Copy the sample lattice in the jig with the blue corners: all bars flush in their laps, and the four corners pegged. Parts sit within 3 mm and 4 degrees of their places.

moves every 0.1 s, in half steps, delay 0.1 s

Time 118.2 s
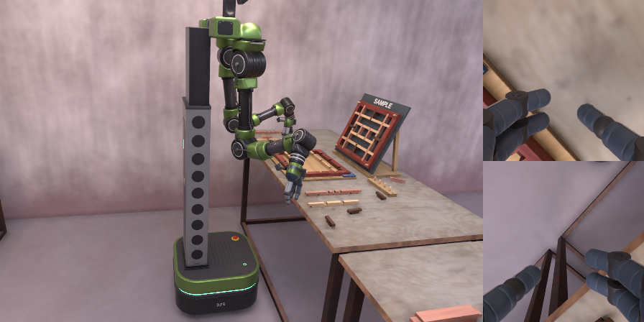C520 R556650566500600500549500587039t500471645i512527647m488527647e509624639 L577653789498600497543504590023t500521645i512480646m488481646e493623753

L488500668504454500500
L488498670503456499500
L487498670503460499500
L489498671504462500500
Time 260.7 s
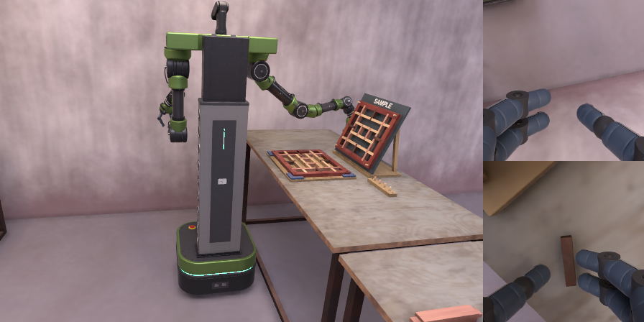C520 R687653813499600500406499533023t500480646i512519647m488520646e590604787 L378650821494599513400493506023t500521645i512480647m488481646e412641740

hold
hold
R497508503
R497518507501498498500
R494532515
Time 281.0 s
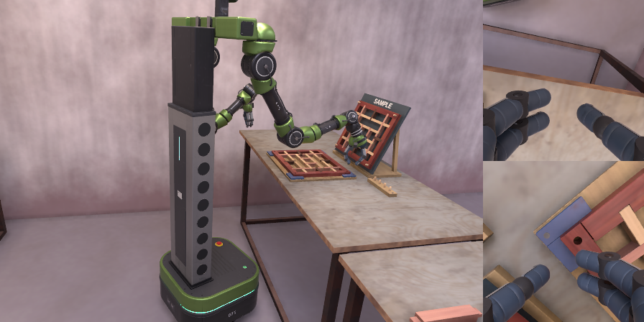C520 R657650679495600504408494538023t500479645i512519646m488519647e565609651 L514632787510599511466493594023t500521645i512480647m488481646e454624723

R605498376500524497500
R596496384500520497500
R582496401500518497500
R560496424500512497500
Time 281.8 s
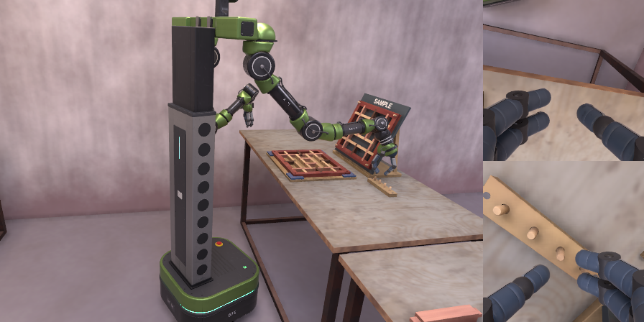C520 R679650653497600505415495552023t500479645i512519646m488519647e581598644 L514632787510599511466493594023t500521645i512480647m488481646e454624723

hold
R497498500
hold
hold
hold
R496496501
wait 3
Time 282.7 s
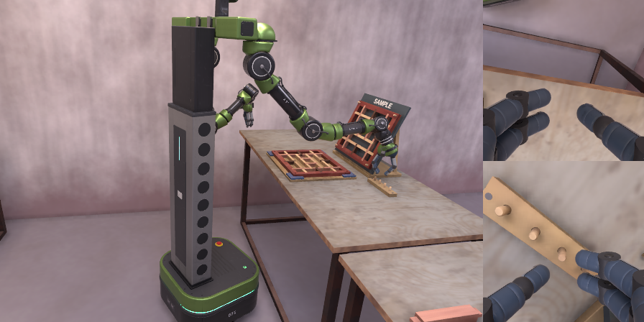C520 R679650653497600505415495552023t500479645i512519646m488519647e581598644 L514632787510599511466493594023t500521645i512480647m488481646e454624723

Ri500507500
hold
Ri500508501
Ri500508501
Ri500508500
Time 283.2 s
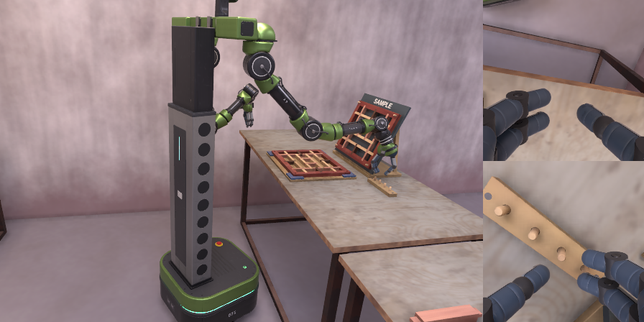C520 R679650653497600505415495552027t500479645i512526647m488519647e581598644 L514632787510599511466493594023t500521645i512480647m488481646e454624723

Ri500507500
hold
hold
hold
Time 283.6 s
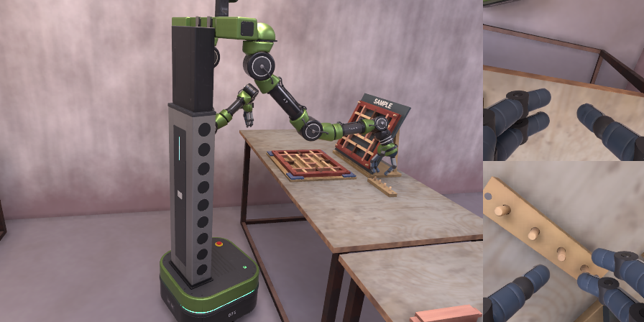C520 R679650653497600505415495552031t500479645i512534647m488519647e581598644 L514632787510599511466493594023t500521645i512480647m488481646e454624723

R497508500
R497520500
R497532500501500499500
R497540500
R497542500
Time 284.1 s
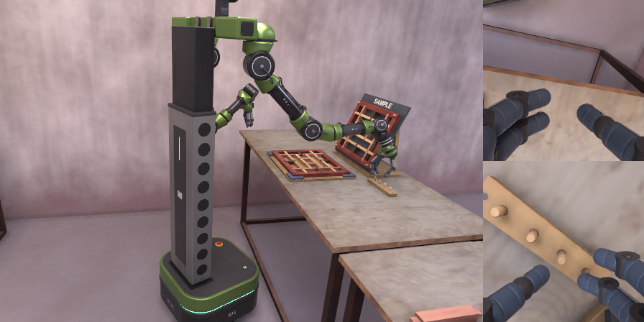C520 R679654653497600505415495552031t500479645i512534647m488519647e581598644 L514632787510599511466493594023t500521645i512480647m488481646e454624723

R497540500
R497532500
R497522500
R499512501
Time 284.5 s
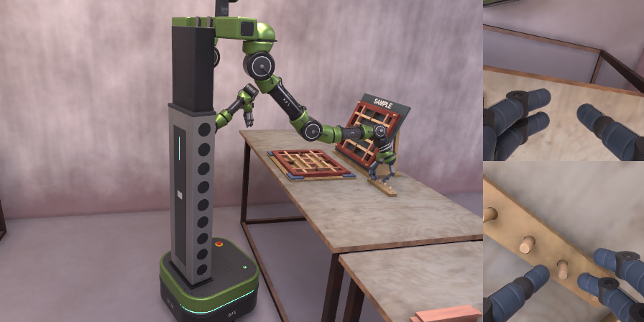C520 R679660653497600505415495552031t500479645i512534647m488519647e581598644 L514632787510599511466493594023t500521645i512480647m488481646e454624723

hold
hold
hold
Rt500503501m500497501
Rm500496500
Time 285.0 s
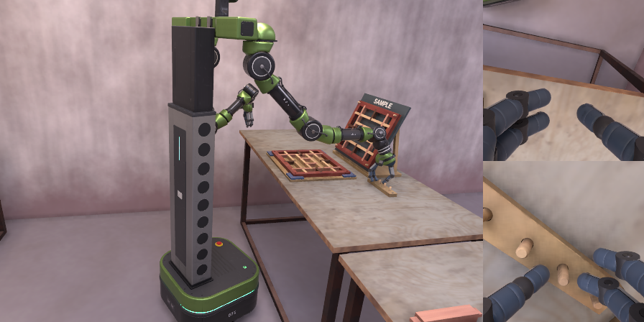C520 R679662653498600505415495552030t500480646i512534647m488519647e581598644 L514632787510599511466493594023t500521645i512480647m488481646e454624723

Rt500504501m500495499
Rt500505500m500494499
Rt500506500m500495499
Rt500506499m500495499
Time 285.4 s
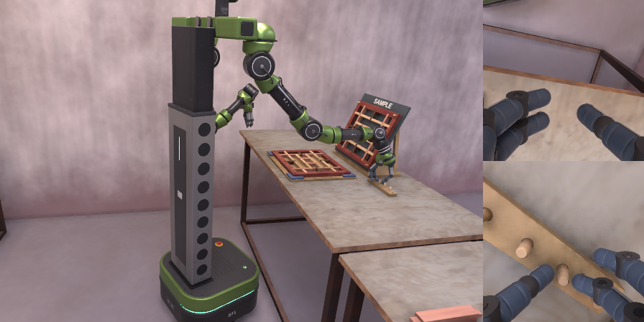C520 R679662653498600505415495552021t500485646i512534647m488513646e581598644 L514632787510599511466493594023t500521645i512480647m488481646e454624723

Rm500495499
Rm500495499
Rt500502499m500495498
Rt500503499m500494498
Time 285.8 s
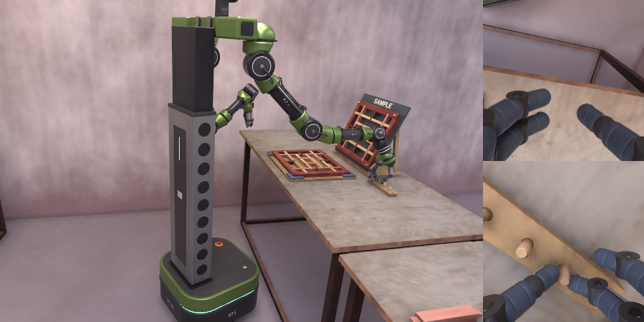C520 R679662653498600505415495552016t500488646i512534647m488509646e581598644 L514632787510599511466493594023t500521645i512480647m488481646e454624723

Rt500504498m500494497
Rm500494497
Rt500505498m500494497
Rt500505498
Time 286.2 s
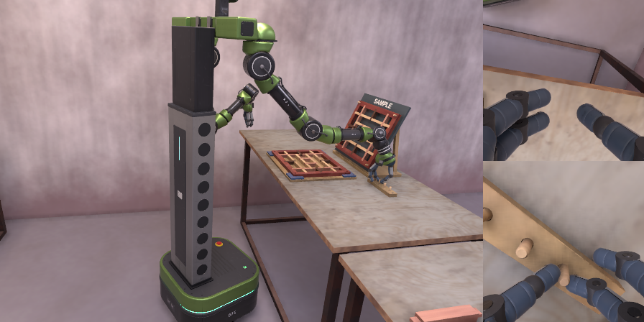C520 R679662653498600505415495552015t500489645i512534647m488508645e581598644 L514632787510599511466493594023t500521645i512480647m488481646e454624723

R497494500
R497490500
R497486500
R497482500
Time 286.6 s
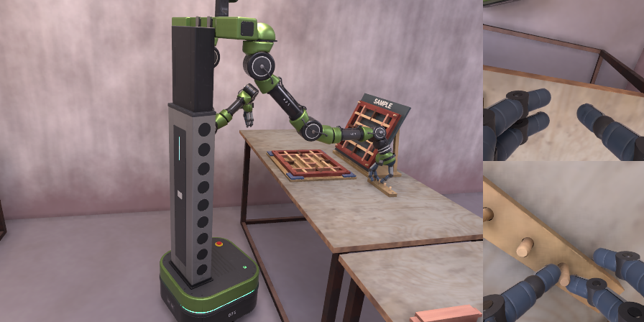C520 R679661653498600505415495552015t500489645i512534647m488508645e581598644 L514632787510599511466493594023t500521645i512480647m488481646e454624723

R497480500
R497478500
R497476500
R497474500
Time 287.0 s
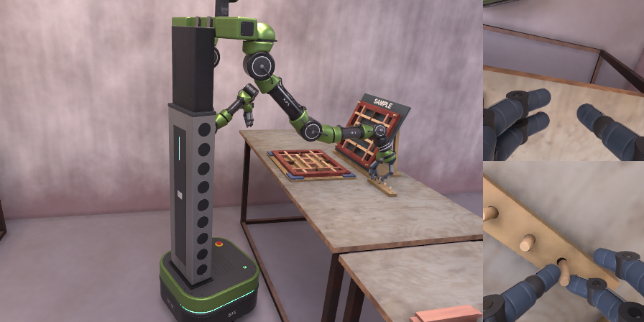C520 R679658653498600505415495552015t500489645i512534647m488508645e580598644 L514632787510599511466493594023t500521645i512480647m488481646e454624723

R497470500
R497460500
R491456506
R480456514500498500500
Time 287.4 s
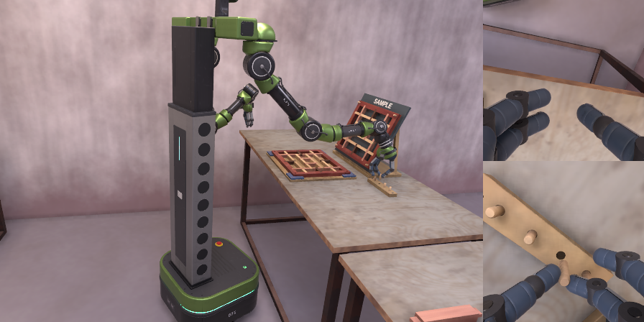C520 R679652653498600505415495552015t500489645i512534647m488508645e580598644 L514632787510599511466493594023t500521645i512480647m488481646e454624723

R458466535500492500500
R430478560499486499500
R401488585499480499500
R380494603499474499500
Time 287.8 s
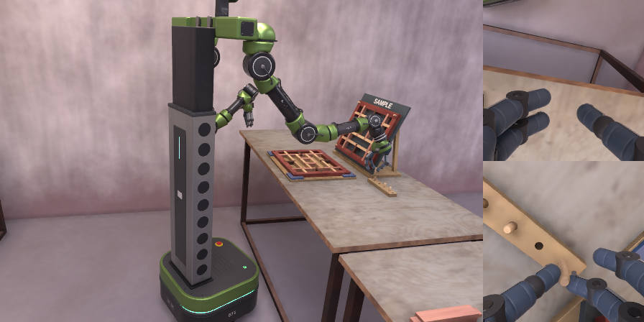C520 R670648662498600505412496547015t500489645i512534647m488508645e572605646 L514632787510599511466493594023t500521645i512480647m488481646e454624723

R375498607500472500500
R383502600500472500500
R406508578501478501500
R437516553501484501500
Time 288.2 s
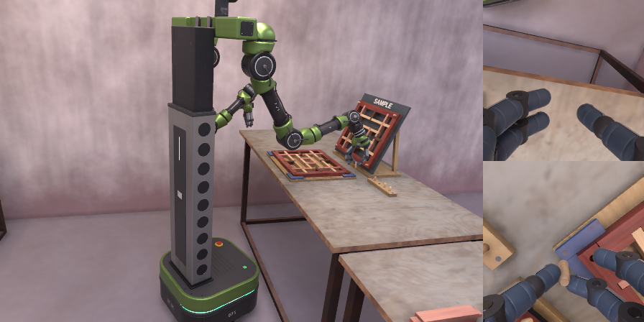C520 R650648678498600504405497533015t500489645i512534647m488508645e557613649 L514632787510599511466493594023t500521645i512480647m488481646e454624723

R466522528
R484526513
R494524503
R497520500
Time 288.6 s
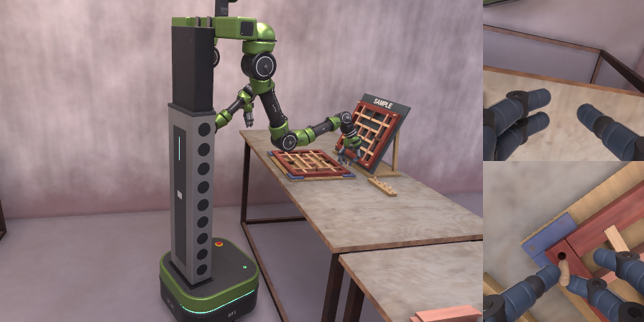C520 R646652682498600504404496529015t500489645i512534647m488508645e554615649 L514632787510599511466493594023t500521645i512480647m488481646e454624723

R497514500
hold
hold
hold
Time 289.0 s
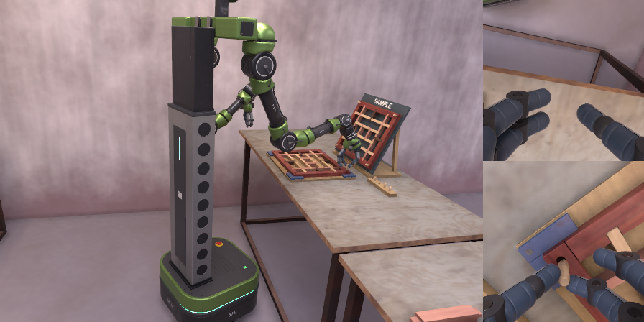C520 R646654682497600504404496529015t500489645i512534647m488508645e554615649 L514632787510599511466493594023t500521645i512480647m488481646e454624723

hold
hold
R499498499
R500498497
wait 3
R499500499500500497500
R500502500
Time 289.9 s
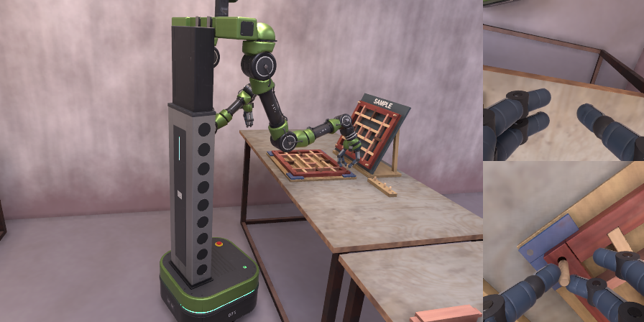C520 R646654682497600504404496529015t500489645i512534647m488508645e554615649 L514632787510599511466493594023t500521645i512480647m488481646e454624723

R500504500
R500504500
R499506499
R499506499
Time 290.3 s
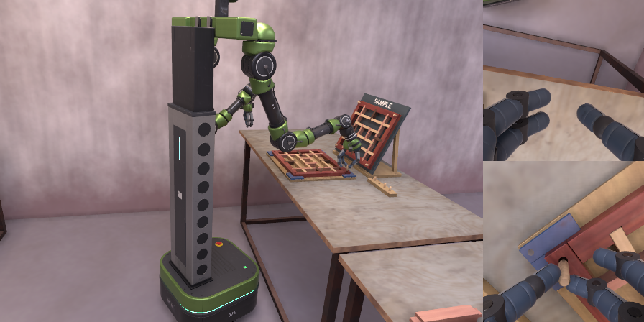C520 R646655682499600504404497529015t500489645i512534647m488508645e553615649 L514632787510599511466493594023t500521645i512480647m488481646e454624723

R499508499
R499508499
hold
hold
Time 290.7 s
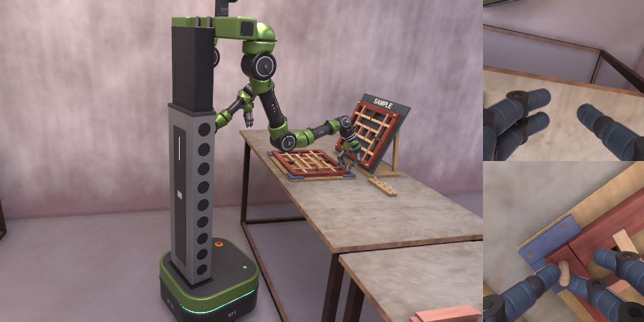C520 R646656682498600504404497529015t500489645i512534647m488508645e553615649 L514632787510599511466493594023t500521645i512480647m488481646e454624723

hold
hold
R497504500
R497508500
R499512499
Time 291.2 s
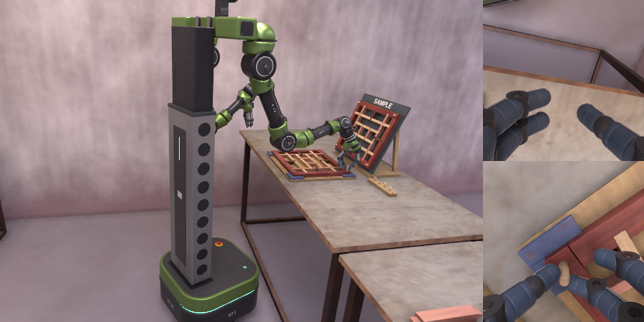C520 R646657682499600504404497529015t500489645i512534647m488508645e553615649 L514632787510599511466493594023t500521645i512480647m488481646e454624723

R499512499
R499510499
R499510499
hold
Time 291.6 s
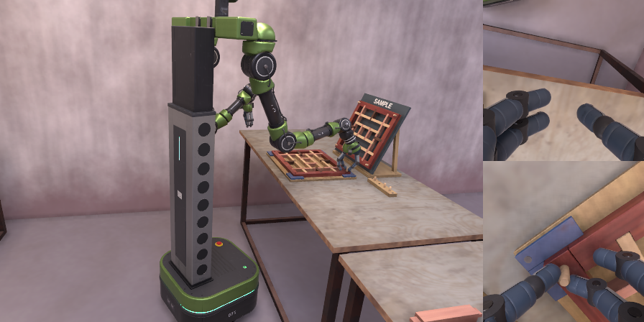C520 R646659682498600504404497529015t500489645i512534647m488508645e553615648 L514632787510599511466493594023t500521645i512480647m488481646e454624723

R497504500
R497504500t500500501m500496499
Rt500499502
Ri500500499
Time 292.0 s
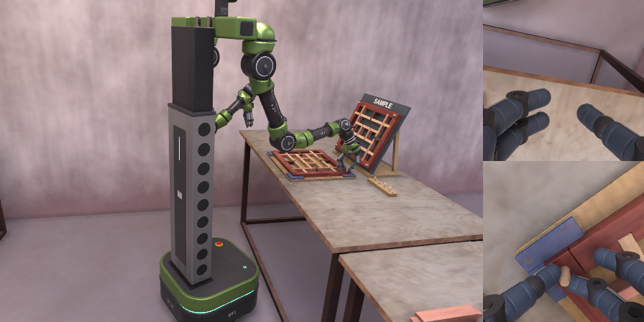C520 R646659682499600504404498529015t500489645i512534647m488509645e553615648 L514632787510599511466493594023t500521645i512480647m488481646e454624723

Rt500500501
hold
Ri500500501m500495498
hold
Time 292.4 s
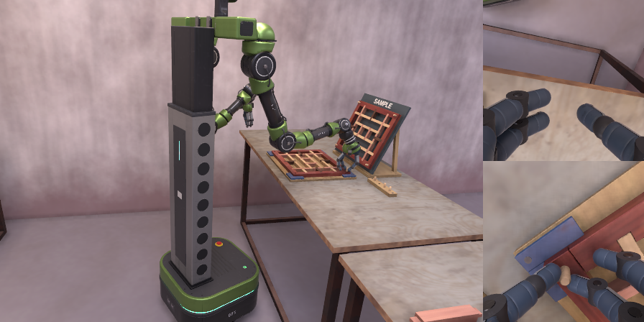C520 R646659682499600504404498529015t500490646i512534647m488509646e553615649 L514632787510599511466493594023t500521645i512480647m488481646e454624723

Rt500497499m500503499
hold
Rt500497499
Rt500497499i500500499m500503499
R499504499t500497499i500501499m500504500
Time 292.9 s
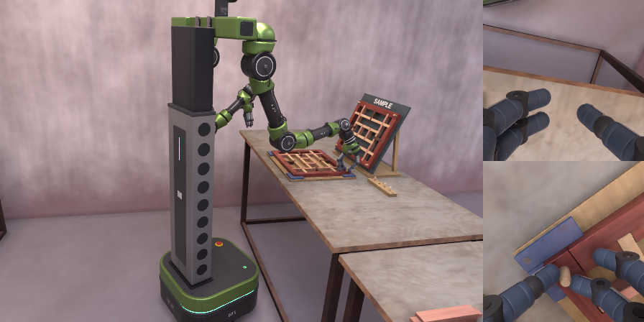C520 R646660682499600504404497529018t500488644i512534647m488512645e553615649 L514632787510599511466493594023t500521645i512480647m488481646e454624723

Rt500495500m500505501
Rt500493501m500506501
Rt500491503i500501501m500504501
Rt500491503i500499501
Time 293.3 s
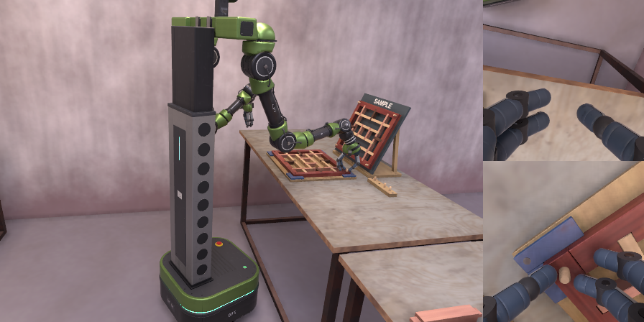C520 R646660682498600504404497529025t500484644i512535646m488518645e553615649 L514632787510599511466493594023t500521645i512480647m488481646e454624723

Rt500491502i500498501
Rt500491502i500499500
Rt500490502
Rt500498501
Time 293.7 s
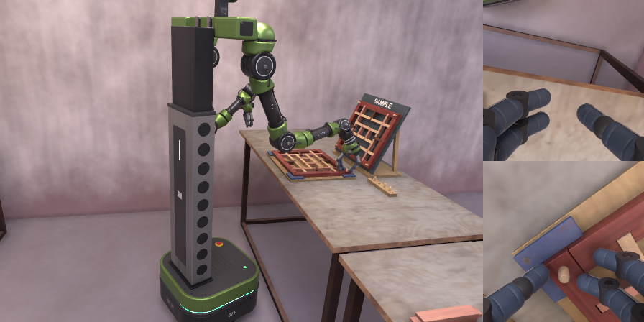C520 R646660682499600504404497529034t500475646i512534646m488519646e553615649 L514632787510599511466493594023t500521645i512480647m488481646e454624723

Rt500503500i500500501
Ri500499501
R499494499t500503499i500498501
R499484499i500499501
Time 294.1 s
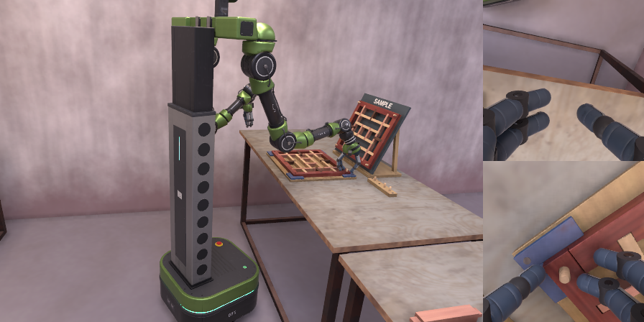C520 R646660682498600504404497529033t500476646i512534646m488519646e553615649 L514632787510599511466493594023t500521645i512480647m488481646e454624723

R499468499t500501500
R501454496t500501500
R512452483500502500500t500502500m500501501
R526456464500506500500
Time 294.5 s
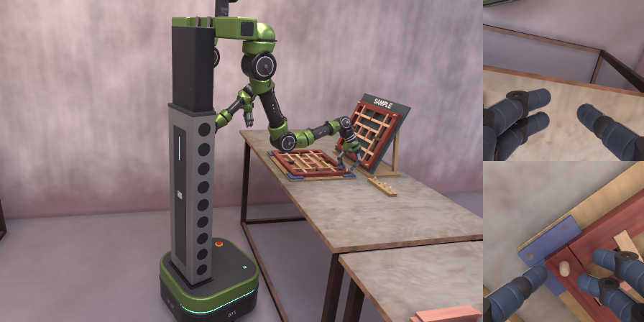C520 R647655682499600504404497529031t500478646i512534647m488519646e554615649 L514632787510599511466493594023t500521645i512480647m488481646e454624723

R552470430500512500500
R575484399500518500500
R594494373500522503500
R604498360500522503500
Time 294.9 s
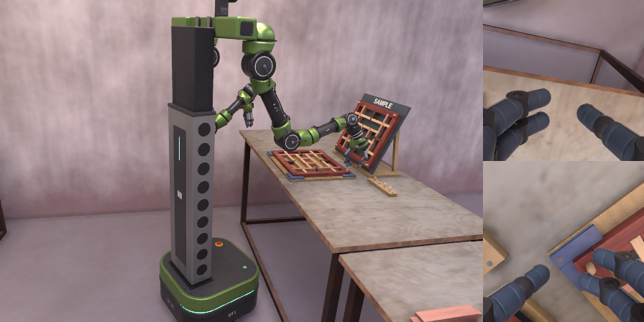C520 R656650670498600505407497536031t500479646i512534647m488520647e562611646 L514632787510599511466493594023t500521645i512480647m488481646e454624723

R607498354500522503500
R605496356500520500500
R595496368500518500500
R579496389499514499500
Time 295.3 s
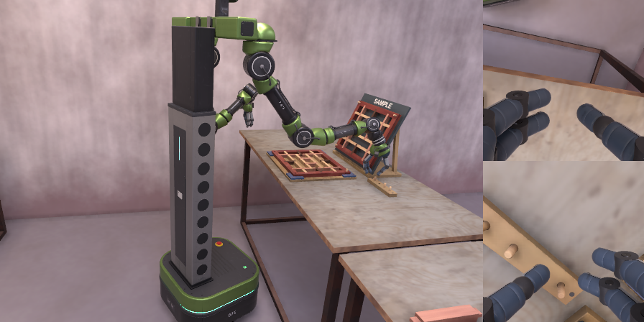C520 R674650646497600505412495547031t500479646i512534647m488520647e577602639 L514632787510599511466493594023t500521645i512480647m488481646e454624723

R556496423499510499500
R532496455
R513498479
hold
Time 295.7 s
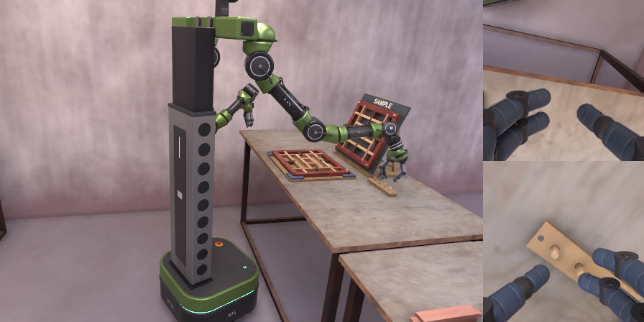C520 R684650633497600505415495552031t500479646i512534647m488520647e584596635 L514632787510599511466493594023t500521645i512480647m488481646e454624723

R499498499
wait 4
R496496501
hold
hold
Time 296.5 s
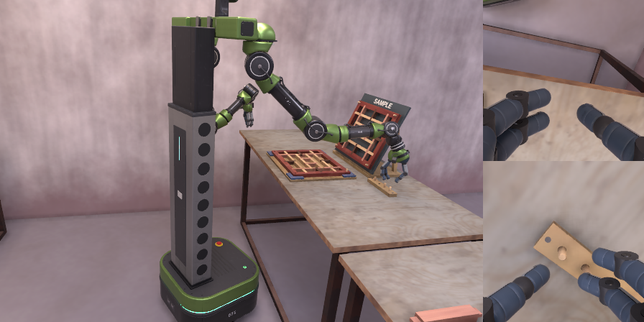C520 R684650633498600505415495552031t500479646i512534647m488520647e584596635 L514632787510599511466493594023t500521645i512480647m488481646e454624723

hold
R496508501
R496520501
R494532500
R496538499
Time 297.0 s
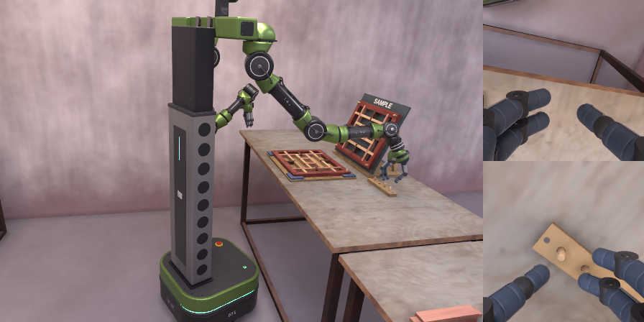C520 R684652633497600505415495552031t500479646i512534647m488520647e584596635 L514632787510599511466493594023t500521645i512480647m488481646e454624723

R496542499500502500500
R496540499
R497532500
R497522500
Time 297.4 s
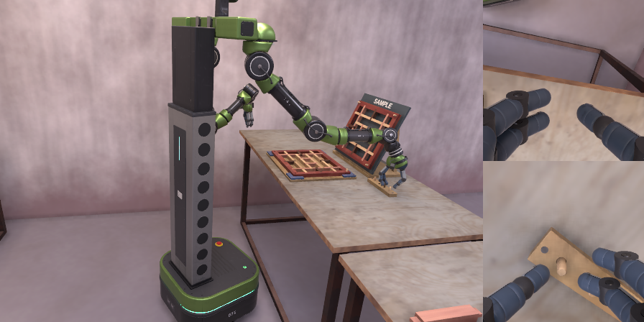C520 R684659633497600505415495553031t500479646i512534647m488520647e584596635 L514632787510599511466493594023t500521645i512480647m488481646e454624723

hold
hold
hold
Rt500504501m500497501
Rm500496500
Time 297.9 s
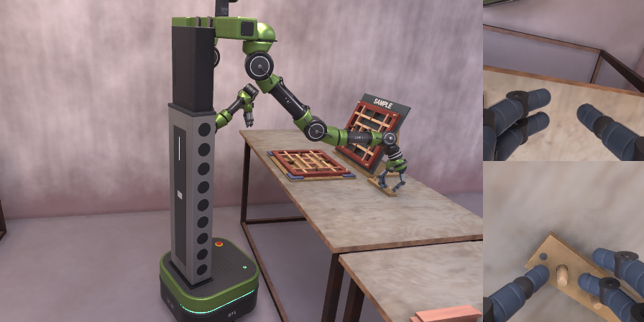C520 R684662633497600505415495553030t500479646i512534647m488520647e584595635 L514632787510599511466493594023t500521645i512480647m488481646e454624723

Rt500504501m500496500
Rt500506499m500495499
Rt500507499m500495499
Rt500505499m500495499
